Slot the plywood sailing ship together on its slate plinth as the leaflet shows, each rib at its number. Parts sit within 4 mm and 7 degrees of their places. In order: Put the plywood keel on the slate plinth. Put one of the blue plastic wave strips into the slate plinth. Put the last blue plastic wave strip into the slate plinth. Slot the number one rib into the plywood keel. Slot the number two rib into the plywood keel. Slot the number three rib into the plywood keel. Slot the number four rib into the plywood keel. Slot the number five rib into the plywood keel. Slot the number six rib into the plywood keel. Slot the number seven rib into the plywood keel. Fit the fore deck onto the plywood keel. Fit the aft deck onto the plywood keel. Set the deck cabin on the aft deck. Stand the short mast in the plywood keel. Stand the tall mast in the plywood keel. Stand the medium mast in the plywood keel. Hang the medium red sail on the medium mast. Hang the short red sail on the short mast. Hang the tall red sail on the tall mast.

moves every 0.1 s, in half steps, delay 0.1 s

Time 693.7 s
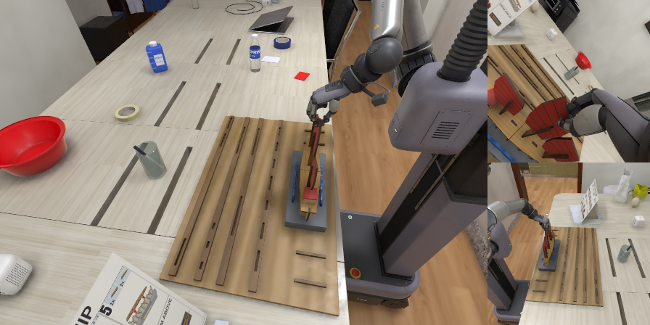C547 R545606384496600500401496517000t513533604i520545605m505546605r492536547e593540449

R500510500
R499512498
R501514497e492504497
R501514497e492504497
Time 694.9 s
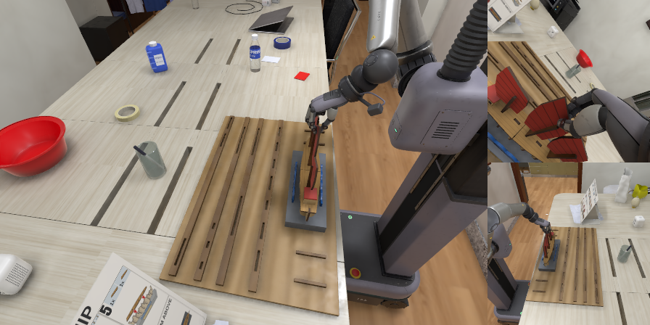C547 R544613384496600500402496518000t512532604i520545605m505546605r492536546e590541447

hold
R502500499
hold
hold
Rt502512496m500493497
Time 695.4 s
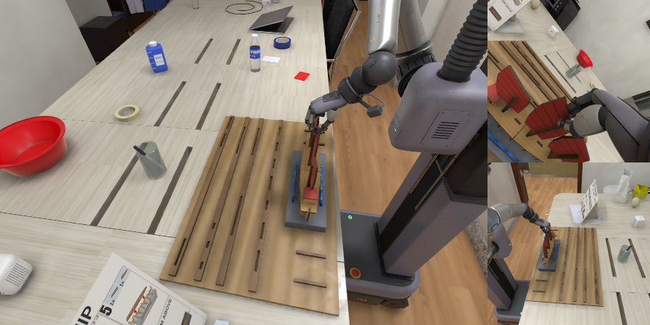C547 R545613384496600500402496517000t512532604i520545605m505546605r492536546e590541447

Rt501506498i499497499m500497498
R500498500t500499500i500501500m500501500
Rt500499500i500502500m500502500
Rt500497500i500503500m500503500
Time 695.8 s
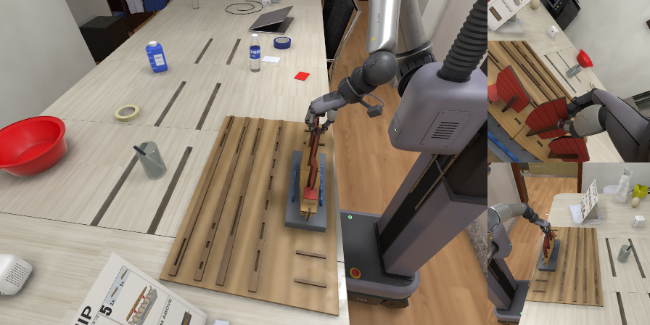C547 R545613384496600500402496517003t512531604i519546605m505546605r492536546e590541447

Rt500497500i500504500m500504500
Rt500493500i500508500m500508500r500499502
Rr500498505
Rr500498506
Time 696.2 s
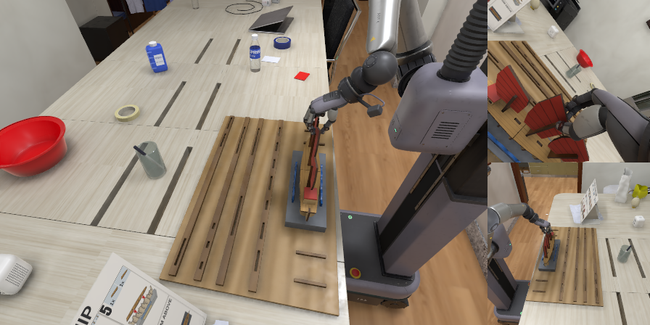C547 R545613384496600500402496517013t512526604i519552605m505552605r492536547e590541447

Rr500498505
R502490506r500499504
R506478515i500501500m500501500r500500503
R510460528t500499500
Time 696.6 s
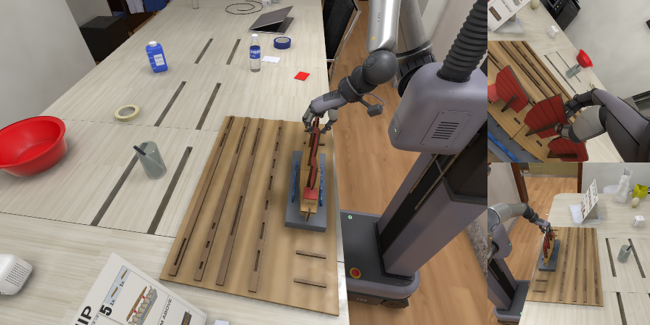C547 R545613384496600500402496517019t512524604i519555605m505555605r492534554e591541447

R515444541500502500500e531498554
R519426557499502498500e541500572
R523412566500502496500e549506581
R525408570e541516583
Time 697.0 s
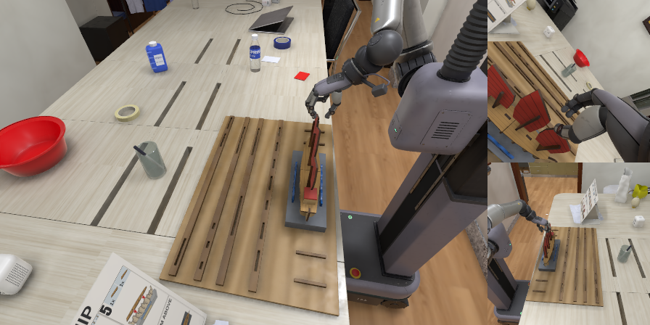C547 R547603391497600500402497518021t512523604i520556605m505556605r492534555e595541455

R525414565500500496500e528524577
R520428554e522522562
R513444542e520516544
R509462527
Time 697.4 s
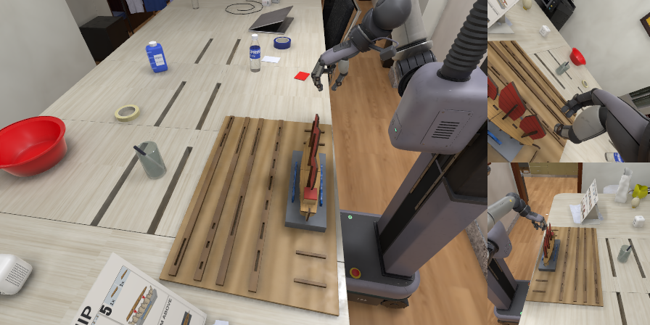C547 R551590402499600500402499518021t512523604i520556605m505556605r492534555e601544468

hold
hold
hold
hold
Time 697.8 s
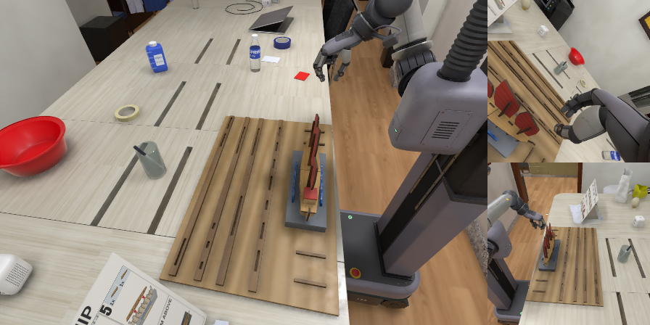C547 R552586405499600500402499518021t512523604i520556605m505556605r492534555e603545471

hold
hold
hold
hold
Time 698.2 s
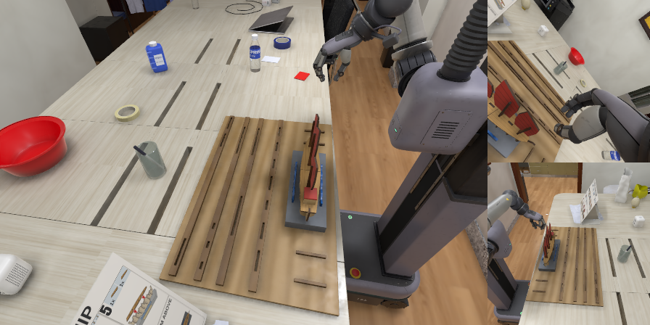C547 R552586405499600500402499518021t512523604i520556605m505556605r492534555e603545471

hold
hold
hold
hold
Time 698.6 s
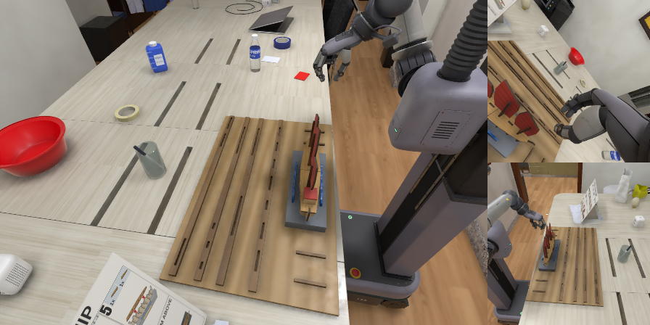C547 R552586405499600500402499518021t512523604i520556605m505556605r492534555e603545471

done
